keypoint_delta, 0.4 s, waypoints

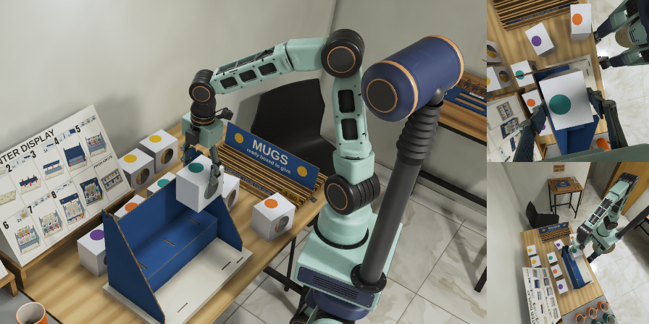R -27 1087 1245, 0 100 0, 80 0 -59, 83. Base. Camera 1388, 6 64 77, 100 -9 0

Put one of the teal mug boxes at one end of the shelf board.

R505586502500496509488505509 B501499500
